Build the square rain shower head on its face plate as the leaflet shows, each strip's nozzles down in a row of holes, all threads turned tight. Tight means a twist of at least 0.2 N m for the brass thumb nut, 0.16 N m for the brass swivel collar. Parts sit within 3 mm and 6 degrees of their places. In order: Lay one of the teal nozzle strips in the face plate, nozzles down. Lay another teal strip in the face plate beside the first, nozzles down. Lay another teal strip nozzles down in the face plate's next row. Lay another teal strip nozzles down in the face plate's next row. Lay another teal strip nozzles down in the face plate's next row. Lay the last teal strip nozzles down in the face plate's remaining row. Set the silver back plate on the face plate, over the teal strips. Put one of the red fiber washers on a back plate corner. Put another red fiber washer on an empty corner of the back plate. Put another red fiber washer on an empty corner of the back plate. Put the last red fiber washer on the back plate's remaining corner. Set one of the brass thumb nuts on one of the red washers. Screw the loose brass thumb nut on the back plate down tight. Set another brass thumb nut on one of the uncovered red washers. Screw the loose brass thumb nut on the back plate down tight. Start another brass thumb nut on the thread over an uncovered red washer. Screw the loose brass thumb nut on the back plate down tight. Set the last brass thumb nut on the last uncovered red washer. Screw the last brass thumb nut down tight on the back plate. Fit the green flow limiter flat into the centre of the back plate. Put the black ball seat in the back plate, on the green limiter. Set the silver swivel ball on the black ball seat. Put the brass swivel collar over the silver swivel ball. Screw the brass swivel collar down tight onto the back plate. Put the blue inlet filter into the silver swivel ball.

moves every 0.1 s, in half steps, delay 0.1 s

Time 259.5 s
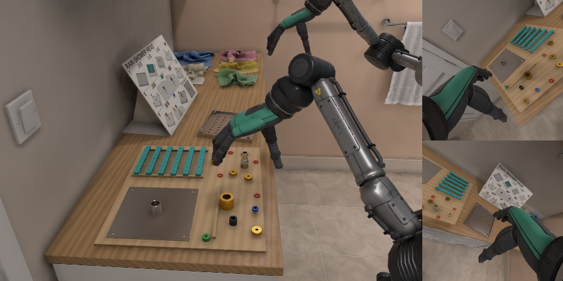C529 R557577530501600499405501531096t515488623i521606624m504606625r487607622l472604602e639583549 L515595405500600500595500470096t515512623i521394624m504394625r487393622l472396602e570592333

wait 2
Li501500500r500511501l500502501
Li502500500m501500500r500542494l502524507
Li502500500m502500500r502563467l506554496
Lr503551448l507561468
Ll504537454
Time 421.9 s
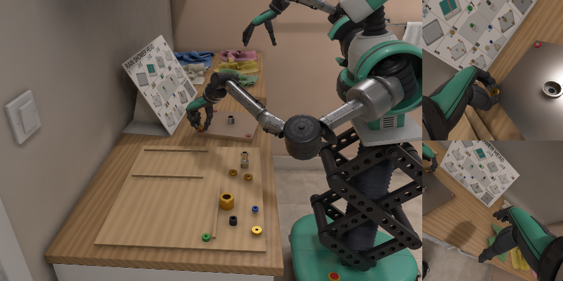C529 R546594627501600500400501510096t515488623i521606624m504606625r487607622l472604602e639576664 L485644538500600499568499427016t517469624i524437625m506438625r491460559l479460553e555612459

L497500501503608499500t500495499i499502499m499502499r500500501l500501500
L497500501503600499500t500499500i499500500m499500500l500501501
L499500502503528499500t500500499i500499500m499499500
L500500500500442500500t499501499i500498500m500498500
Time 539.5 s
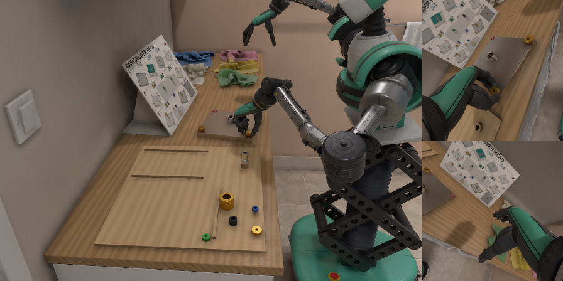C529 R546594627501600500400501510096t515488623i521606624m504606625r487607622l472604602e639576665 L526645526501600499558498418015t518466623i524435625m505437624r490460560l479460554e573610430

L499498502503606499500t499490497i499505499m500505499r500500499l500500499
L499498502503608499500t501499500i500499500m499501500r500500502l500500501
L499498502503560499500t501500500m499500500r500500502
L502498501500472500500t501500500i500498500m500499500e511490481
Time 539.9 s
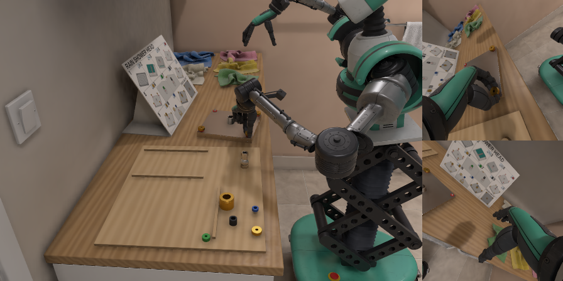C529 R546594628501600500400501510096t515488623i521606624m504606625r487607622l472604602e639576664 L526644526501600500486500401018t518469624i524435625m505436625r491460560l479460554e567611437

L503500499500412500500t499500499i500498500m500498499
L504500498500396500500
L504498500500396500500
L503498502500396500500
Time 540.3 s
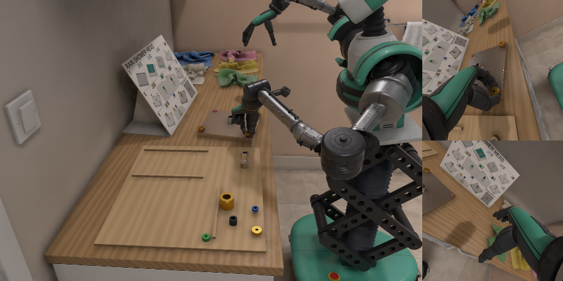C529 R546594627500600500400501510096t515488623i521606624m504606625r487607622l472604602e639576665 L526644526501600499545499411021t517469623i524433625m505434624r491460560l479460554e573608430

L502500501499394502500i500501500
L500500500499390502500i500502500
L499498502499388502500t498500501m501502501r500500506l500501505
L499496502499388502500i499500500m501499501
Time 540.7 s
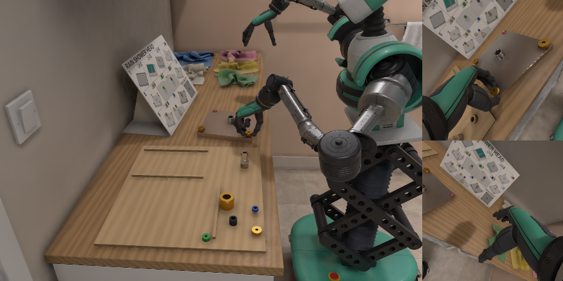C529 R546594627501600500400501510096t515488623i521606624m504606625r487607622l472604602e639576665 L527645526502600500595499470021t517470623i524433625m505434624r491460561l479460555e568615439

L499496502499424502500t500484495i498508498m501506498r499500502l500500502e463524569
L500498500498508503500t503469487i497515495m500513494r499500497l501499498
L499500497499578502500t504467484i498517494m499515493r500500497
L499498497499606502500t505468485i498516495m499515494r500500497l501499498
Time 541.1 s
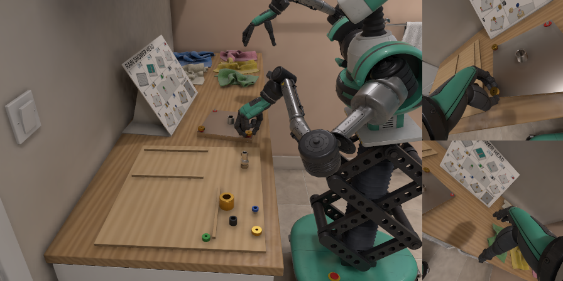C529 R546594628501600499400501510096t515488623i521606624m504606625r487607622l472604602e639576665 L527644526501600501600499503017t515468623i523435625m506436624r490460564l479461558e565617444

L498498499500610500500t503470487m500513495r500500497l500500498e541456429
L497498501502608501500t501473488l500500498
L497498501502606501500t500476491i498514496m501511496r500500497l500500498
L499498502502606501500t499480493i499511497m500509497r500499497l500499498
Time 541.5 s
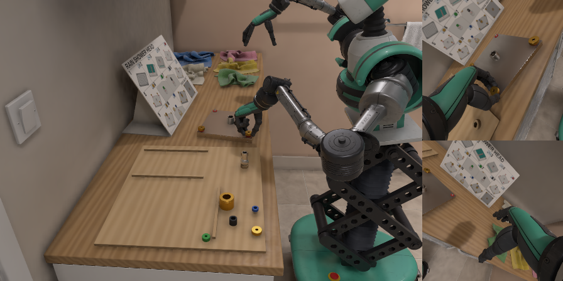C529 R546594627501600500400501510096t515488623i521606624m504606625r487607622l472604602e639576664 L526645526501600499564498424015t517467623i524435625m506437624r490460560l479460554e573608430

L499498502503606499500t499486495i499507498m500506498r500500498l500500499
L499498502503608499500t500495498i499502499m500502499r500500501l500500501
L499498502502588501500t501500500i499499500m500500499
L502498501502510501500t501500500i500498500m500499500
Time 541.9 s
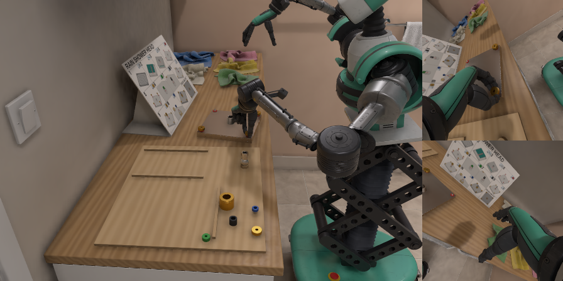C529 R546594627501600500400501510096t515488623i521606624m504606625r487607622l472604602e639576665 L526644526501600499491499400018t517468623i524435625m506436624r490460559l478460554e567609436

L503498499500430500500t500501500i500498500m500498500
L504500498500398500500i500498500m500498500
L505500499500396500500e529506475
L502498501500396500500
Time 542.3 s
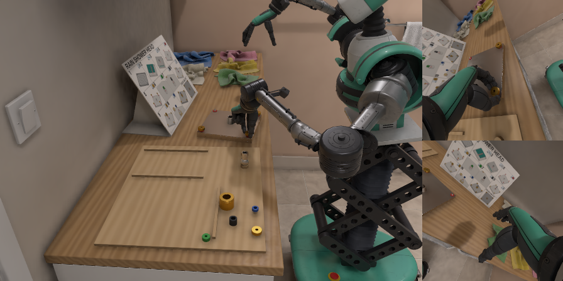C529 R546594627500600500400501510096t515488623i521606624m504606625r487607622l472604602e639576665 L526644526501600499537499407022t517470624i524432625m506434624r490460560l478460554e573609430

L501500503500394500500i500501500
L502500501499392502500i500502500
L500498500499390502500t498501501i500501500m500500501r500500506l501501505
L499498502499388502500t498499501i500499500m500503501
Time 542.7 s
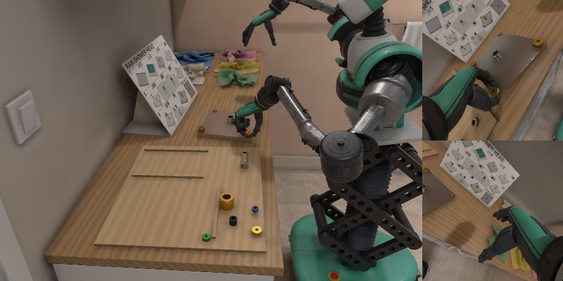C529 R546594627501600500400501510096t515488623i521606624m504606625r487607622l472604602e639576665 L527645526501600500592499462022t517470624i524433625m506433624r490460560l478460554e569615437

L501498503499394502500
L502498501499430502500t500495499i500502500m500501500
L500498500497472501500t502480493i499510498m500507497r500500498l500500499
Lt504469487i498516496m500513494r500500497l500500497
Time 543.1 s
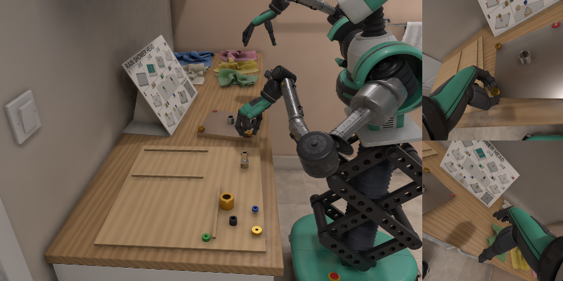C529 R546594628501600500400501510096t515488623i521606624m504606625r487607622l472604602e639576665 L527644526500600502598499521021t514470625i524432625m506435625r490460566l479461559e563621449

Lt503474489i498512496m500511495
L498498499499506502500t503478492i499511497m500509497r500500497l501499497
L498498499500542500500t502481493i499510497m500508497r500500497
L497500498500584500500t502483494i499509497m500507497l501499498
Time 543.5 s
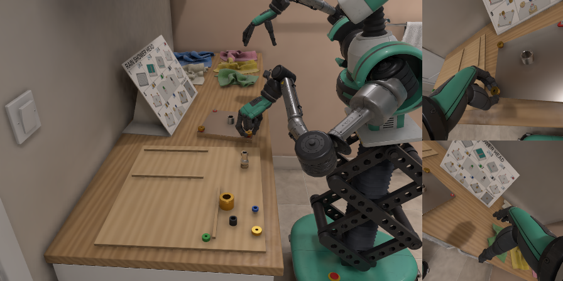C529 R546594627501600500400501510096t515488623i521606624m504606625r487607622l472604602e639576665 L527644526500600500598500522016t515467624i524435625m506437624r490460562l479460556e563621450

L497500498500606500500t502485495i499507498m500505498r500500497l500500498e545458410
L498498499502610501500t502487496i499505499m499504499l500500498
L498498499502608501500t502488497m499503499r500499497l500500498
L498500499502606501500m500503499l500499498
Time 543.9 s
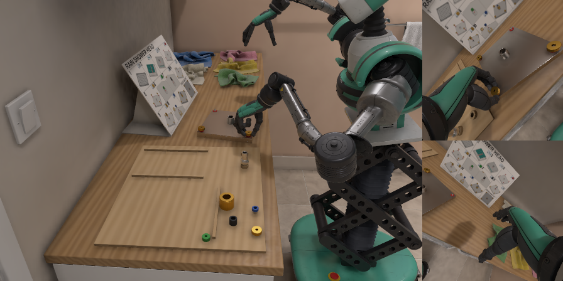C529 R546594627501600500400501510096t515488623i521606624m504606625r487607622l472604602e639576664 L526644526501600499583499444017t515468624i524435625m506437625r490460559l479460553e573612432

L497500501503606499500t501489497
L497498501503606499500t501491498i499506499
L497500501503606499500t500496499i500502500m500502500
L498500503502606501500t500500499i500499500m499500500l500501501
